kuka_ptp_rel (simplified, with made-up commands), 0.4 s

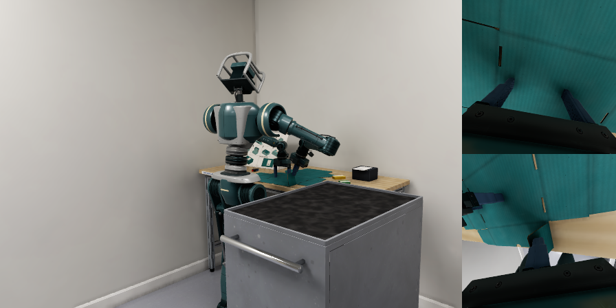R joints 42 54 -66 120 71 -69 58, 350 -136 73, 0 39 -92, -1 -92 -39, 0. L joints 76 14 -107 79 -101 68 -110, 455 32 15, 0 0 -100, 0 -100 0, 96. Torso joints 495. Base. Camera -1516 -1424 533, 71 69 -14, 70 -72 -3

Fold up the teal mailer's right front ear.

R: PTP_REL {A1 -3.03, A2 -5.35, A3 -3.36, A4 -6.01, A5 -1.59, A6 8.81, A7 -2.46}
L: PTP_REL {A1 0.86, A2 -0.25, A3 -1.27, A4 0.06, A5 1.01, A6 -0.84, A7 0.20}
L: GRIP(96.3)
